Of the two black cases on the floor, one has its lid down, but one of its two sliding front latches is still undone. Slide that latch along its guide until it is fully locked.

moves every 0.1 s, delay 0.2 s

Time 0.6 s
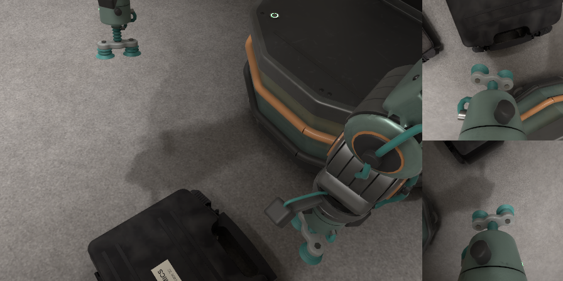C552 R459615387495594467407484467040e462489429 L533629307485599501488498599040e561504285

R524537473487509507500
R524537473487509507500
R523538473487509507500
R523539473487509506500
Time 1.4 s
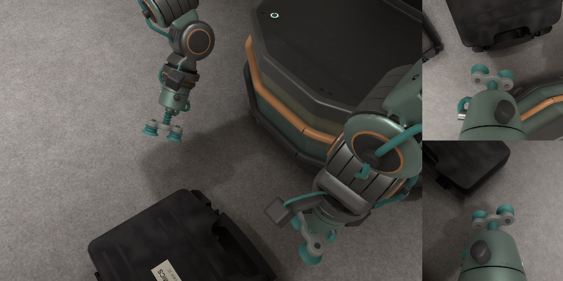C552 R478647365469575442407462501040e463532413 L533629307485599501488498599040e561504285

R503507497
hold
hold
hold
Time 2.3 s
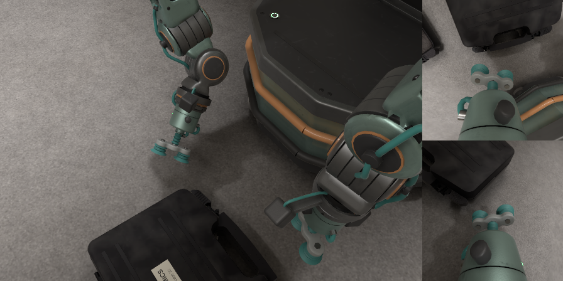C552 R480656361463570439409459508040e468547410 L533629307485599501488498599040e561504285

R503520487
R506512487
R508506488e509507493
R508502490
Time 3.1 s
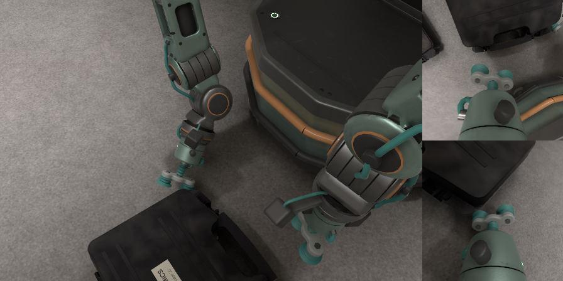C552 R482669352463570439409459508040e476559407 L533629307485599501488498599040e561504285

R505500495
R503499496
hold
hold
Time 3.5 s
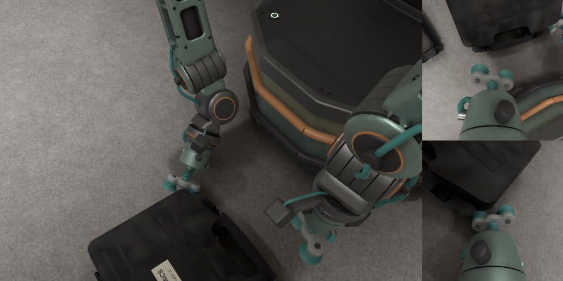C552 R485669349463570439409459508040e478560406 L533629307485599501488498599040e561504285

R501500499
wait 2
R496499505
R491495512
R486483518
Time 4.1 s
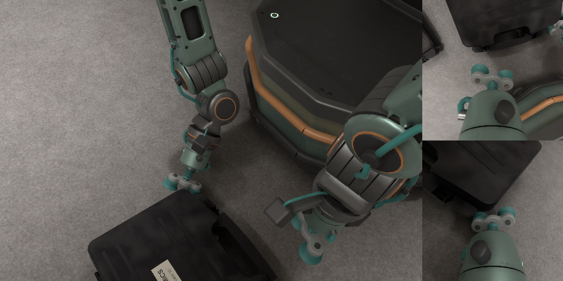C552 R485669349463570439409459508040e478560406 L533629307485599501488498599040e561504285

R487471521
R488462521e479461506
R491458520e481458506
R493458517e483460508
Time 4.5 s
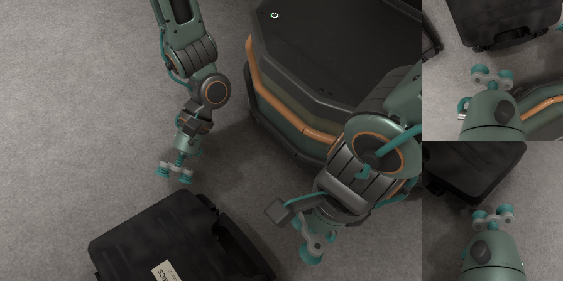C552 R481662356463570439409459508040e471553409 L533629307485599501488498599040e561504285

R494462515e486465509
R496471511e491472506
R497480507e494481505
R499491504
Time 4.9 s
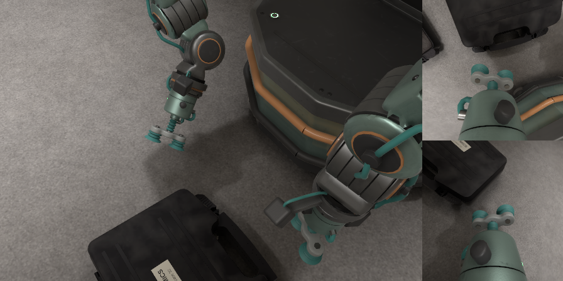C552 R478644363463570439409459508040e464536412 L533629307485599501488498599040e561504285

hold
hold
hold
hold
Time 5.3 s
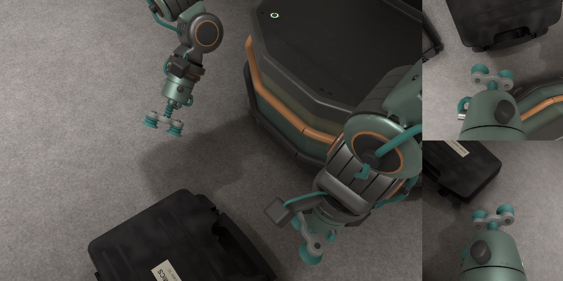C552 R477639365463570439409459508040e463531413 L533629307485599501488498599040e561504285

R500499500
hold
hold
hold
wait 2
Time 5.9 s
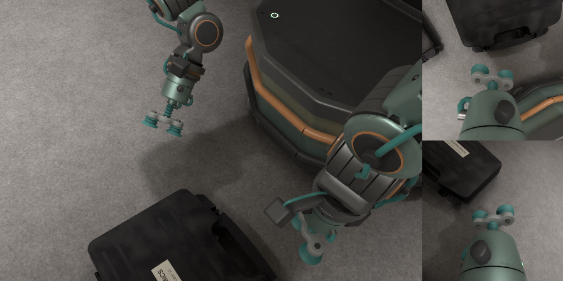C552 R477639365463570439409459508040e463531413 L533629307485599501488498599040e561504285

hold
hold
hold
hold
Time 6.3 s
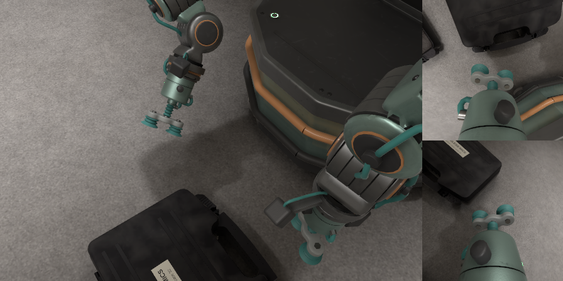C552 R477639365463570439409459508040e463531413 L533629307485599501488498599040e561504285

hold
hold
hold
hold
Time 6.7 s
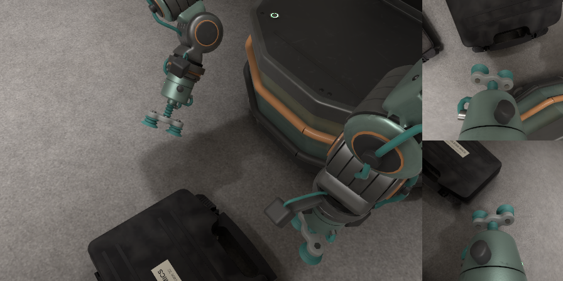C552 R477639365463570439409459508040e463531413 L533629307485599501488498599040e561504285

done
